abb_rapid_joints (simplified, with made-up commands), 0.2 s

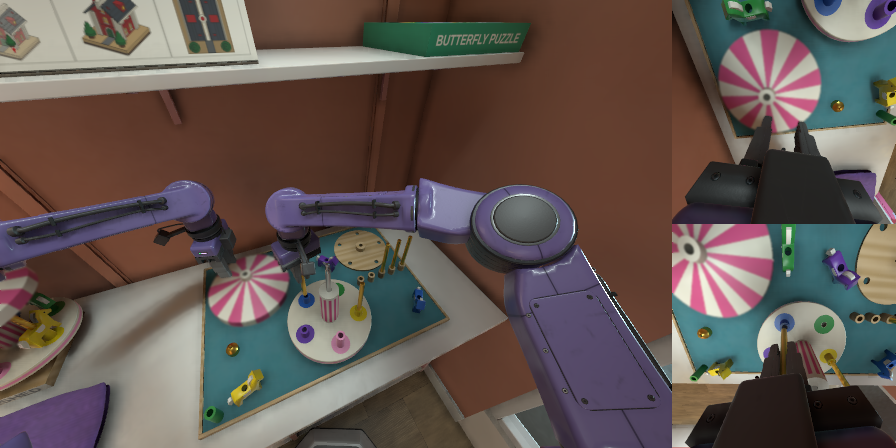R joints 116 -2 68 79 -32 -89 62, 462 96 958, 0 0 -100, 59 -81 0, 11. L joints 138 55 40 108 -41 -89 -20, 483 290 958, 0 -2 -100, -99 -11 0, 35. Torso joints 705. Base. Camera 133 2 1428, 74 2 -67, 2 -100 0
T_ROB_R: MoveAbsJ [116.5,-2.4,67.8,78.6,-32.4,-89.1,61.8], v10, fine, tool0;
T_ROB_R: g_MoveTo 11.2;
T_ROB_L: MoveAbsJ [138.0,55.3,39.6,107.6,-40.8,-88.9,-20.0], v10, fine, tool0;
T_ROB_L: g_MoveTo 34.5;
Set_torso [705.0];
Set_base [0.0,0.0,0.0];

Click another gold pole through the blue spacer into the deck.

T_ROB_R: MoveAbsJ [116.2,-2.5,67.5,78.5,-32.7,-88.7,61.6], v20, fine, tool0;
T_ROB_R: g_MoveTo 6.0;
T_ROB_L: MoveAbsJ [138.5,55.0,39.1,106.9,-40.3,-90.3,-20.1], v40, fine, tool0;
Set_base [-0.1,0.0,0.0];
